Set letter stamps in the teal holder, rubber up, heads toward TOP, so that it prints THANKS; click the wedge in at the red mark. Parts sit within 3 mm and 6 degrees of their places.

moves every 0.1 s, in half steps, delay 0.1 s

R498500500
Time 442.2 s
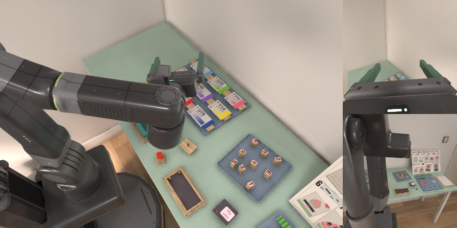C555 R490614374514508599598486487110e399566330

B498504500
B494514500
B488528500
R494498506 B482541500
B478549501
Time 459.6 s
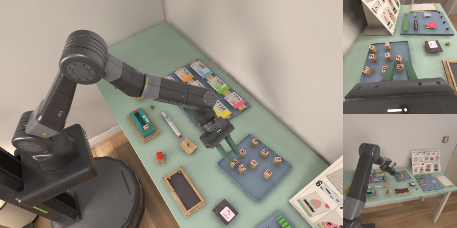C555 R530700338551563441424500434030e433597363

hold
hold
R500512498
R504524494
R505528492
R503524492
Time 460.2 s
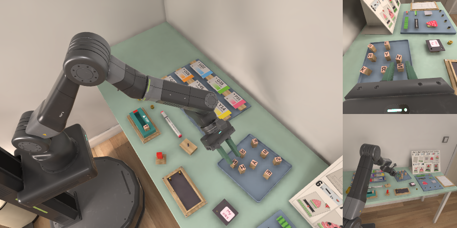C555 R531704337551563441424500434030e434599363

R502518494
R502512496
hold
hold
R498498502500500500483
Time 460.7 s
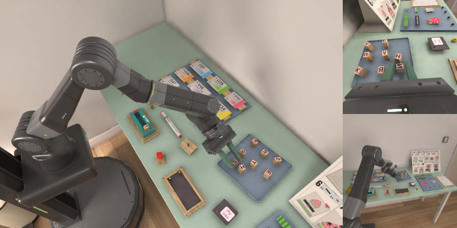C555 R532708336551563441424500435030e437602362

hold
hold
hold
R496496500
hold
R498498500500500500493
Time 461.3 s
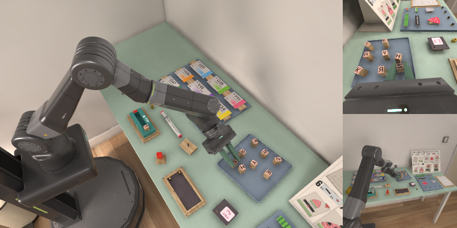C555 R532708336551563441424500435019e437602362

R498498500500500500504
R498498500
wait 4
R498480502
R498462502
R496444502500500498500
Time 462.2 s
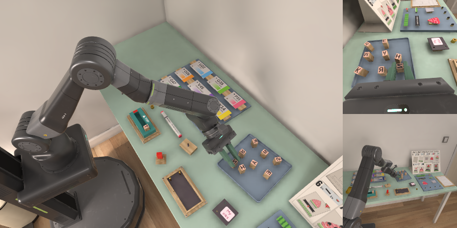C555 R532706336551563441424500434019e436601362

R488436505500502496500
R461440523504508496500
R431454543506512496500
R412472556506514500500
R402490559506514502500
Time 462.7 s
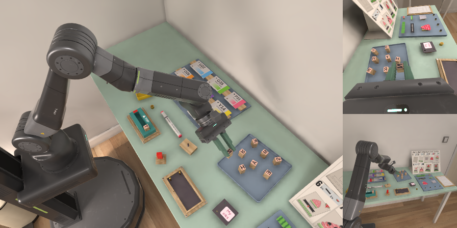C555 R524692340550563440422504438019e426591364

R400500561506514504500
R398500561506514504500
R398500561504514502500
R398500563502512502500
R398500563502510502500
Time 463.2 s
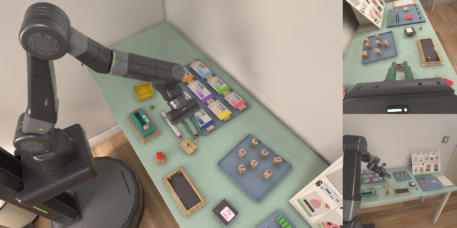C555 R497691356542566438415506448019e413582372

R398500561500510502500
R398500561498508502500
R398500561
R398500561498502500500
R400500561496502498500
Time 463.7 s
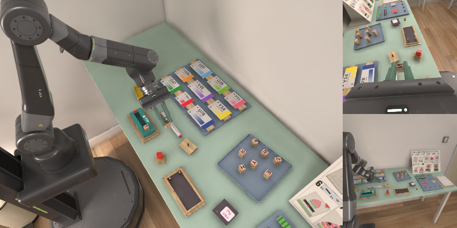C555 R470691373537566435411505454019e400577380

R402502559494498498500
R407506554492494501500
R429516541492490505500
R456522527494490506500
R479516511
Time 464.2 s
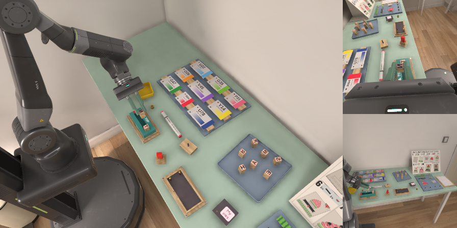C555 R446692387540562433413503450019e391575389

hold
R498500500
hold
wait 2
R500500498
R500500496
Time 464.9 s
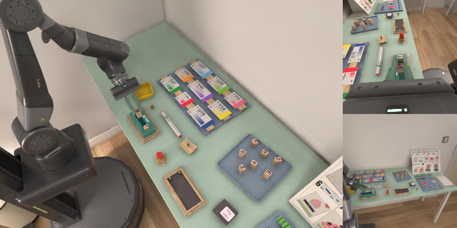C555 R443695389541562433414500448019e391576391

hold
hold
hold
R500506498
R500516498
R498524498
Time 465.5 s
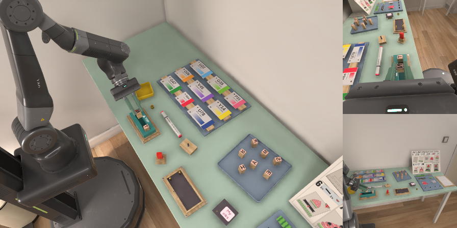C555 R444695388541562433414500448019e392576391

R498528500
R498528500
R498526498
R500522498
R500518500
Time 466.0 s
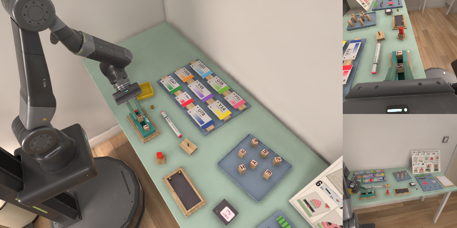C555 R443702388541562433414500448019e397580396

R500512500
hold
R498500498
hold
hold
hold
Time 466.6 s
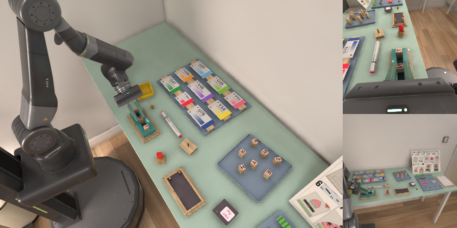C555 R443705388541562433414500448019e399582398

R500500498500500502511
hold
R498500498500500500500
hold
R500490500500500500496
R500474500
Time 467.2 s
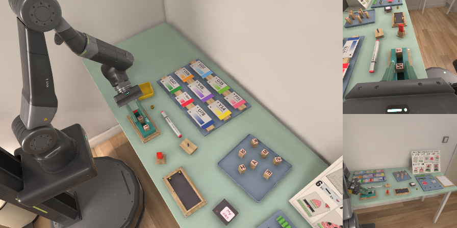C555 R443705388540563433414500448030e399582398

R513458491504500494500
R541450479511500485500
R570458465515494483500
R591478456513484485500
R603494453509476487500
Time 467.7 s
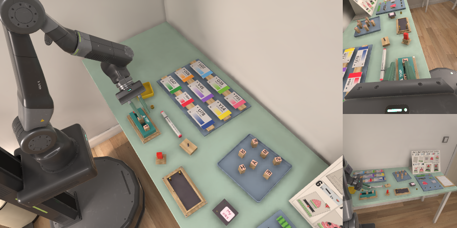C555 R452696385546564438416510447026e393576388

R607498453507474489500
R605498453505472490500
R605500451505470490500
R605500453503470490500
R607498453501468492500
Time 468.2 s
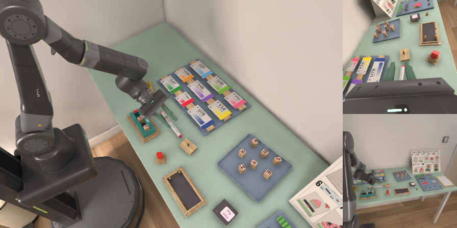C555 R481695372565562456432522430026e400576377

R605500453499468492500
R605498451499466492500
R605500453498466494500
R605498453496466494500
R605498455494464496500
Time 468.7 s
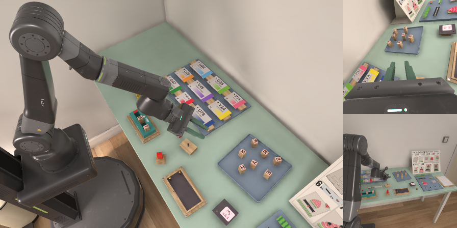C555 R510695359578558478457525413026e412582368

R603498455492462497500
R603498453490462497500e558544468
R603498455488462499500
R602496459484464503500
R597496457482468505500
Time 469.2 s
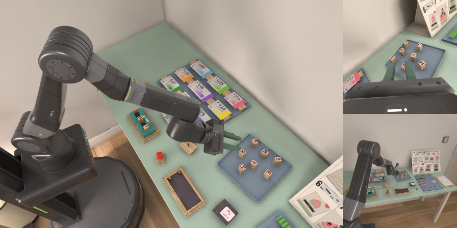C555 R538695347583555501489518402026e427592358

R592502462480472507500
R590510466480478507500
R577518477482486505500
R555524488
R532520500496498498500
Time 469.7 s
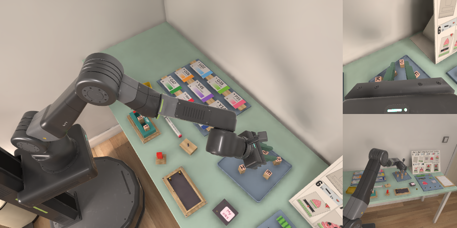C555 R563697337578562510512502401026e442609353

R512510501
hold
R498498500500500500500
R498498502
hold
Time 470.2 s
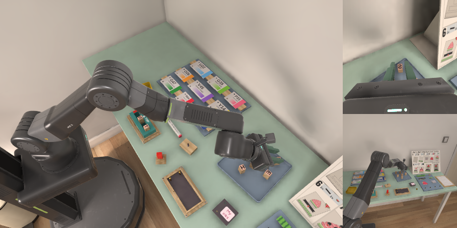C555 R567700337578562510513500401026e445613352

R500504502
R506516502
R508524503
R508526503
R506520502
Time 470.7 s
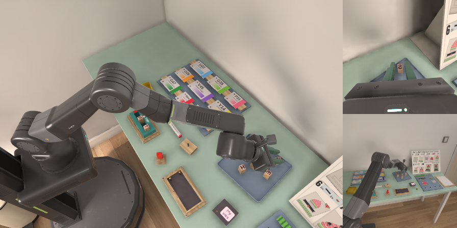C555 R569704337578562510513500401026e447616353

R504514502
R500508502
hold
hold
R498496500500500500483
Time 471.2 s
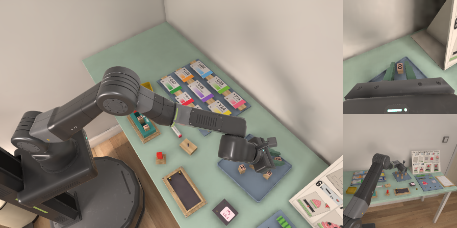C555 R570708338578562510513500401026e449619353

hold
R498498500
hold
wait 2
R498498500500500498504
R498496500
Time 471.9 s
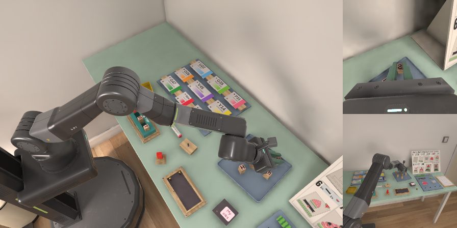C555 R570708338578562510513500401015e449619353

R498482500
R498462502
R494442502
R486434507500498498500
R457440521500494498500
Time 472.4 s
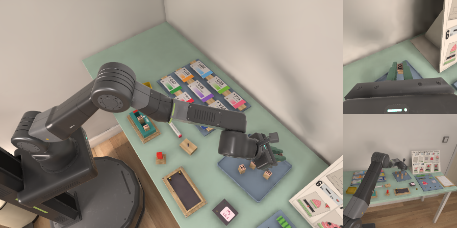C555 R570699338579561510513500401015e447616353

R426456537502488502500
R403474547504486504500
R393490549504484506500
R391498551504484506500
R391500553506484504500
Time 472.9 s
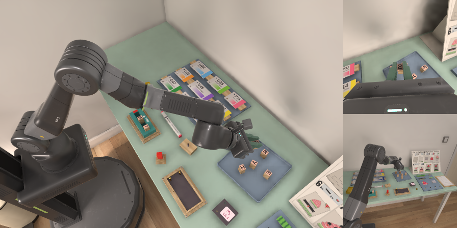C555 R548691348576562520524502403015e433598354

R391500553506486502500
R389500553504488500500
R389500553504488500500
R391500553504488500500
R391500551504490500500
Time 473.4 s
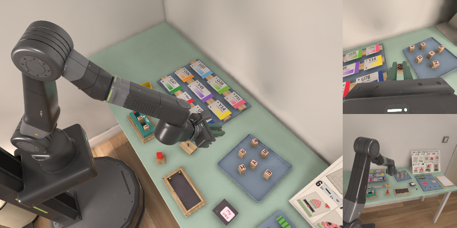C555 R519691362573561531534506406015e417584355

R389500553504492498500
R389498553502492498500
R389498551502492498500
R391500551500494496500
R391502553500494496500
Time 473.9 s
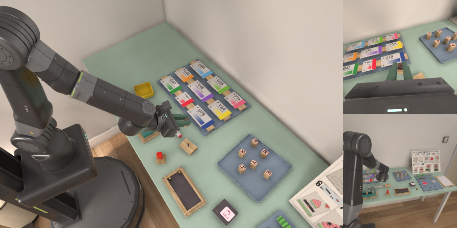C555 R489691375572559536540507409015e401575357

R391500553498494498500
R391500553496494498500
R389500553494494496500
R391502553494492496500
R393504551494490498500
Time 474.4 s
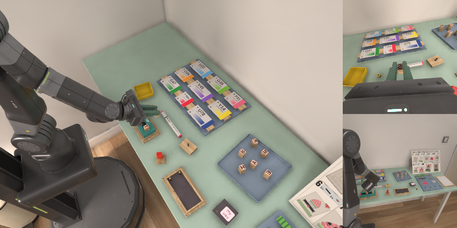C555 R460691389572558537544502410015e385570360

R399506549494488500500
R422514539496488504500
R450520525498492506500
R477516514
R492506505500498502500
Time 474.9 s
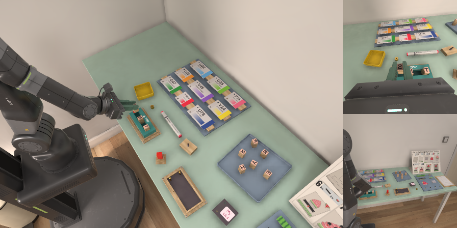C555 R440694398568561540551499414015e377568362

R498502500
hold
hold
R500508502
R500516502
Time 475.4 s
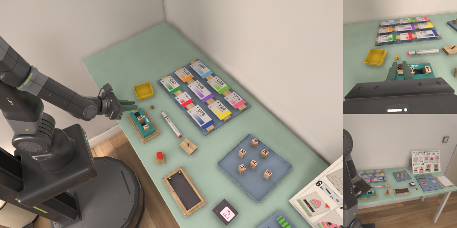C555 R439695399567561541552500415015e378568362

R502524500
R500528500
R498530500
R498526500
R500522500
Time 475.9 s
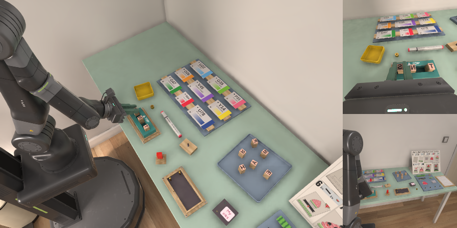C555 R439702399567561541552500415015e393572362

R500518500
R498512500
R498506500
hold
hold
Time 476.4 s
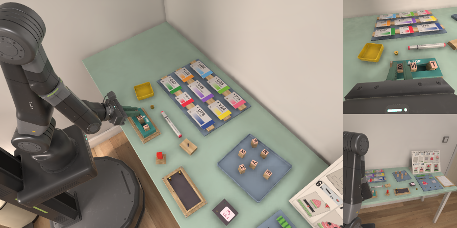C555 R439705399568561541552500415015e403576362

R498502500500500502510
R498502500500500502507
hold
hold
R500490500498500500505
R500472500500500498500
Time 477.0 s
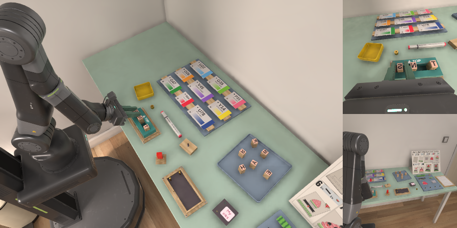C555 R439705399567562541552500415022e403576361

R515458489502502494500
R542452467503508490500
R569460447507512489500
R586480434510514495500
R595496427510512499500
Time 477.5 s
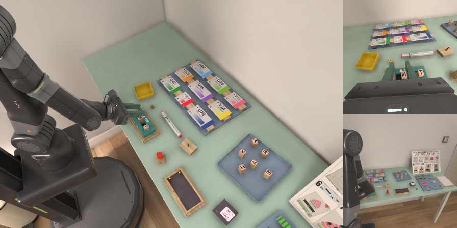C555 R448696392573556539548500412030e389571359

R599500425508508501500
R597498425506506502500
R597498427502506502500
R597500427500504502500
R597500427500504502500
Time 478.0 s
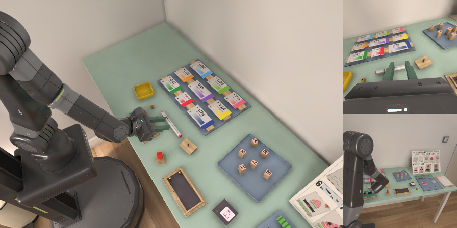C555 R474695373575554538541506409030e398574352

R595498425498504502500
R595498427496502502500
R595498427496504504500
R597498427494504504500
R596498429492506503500
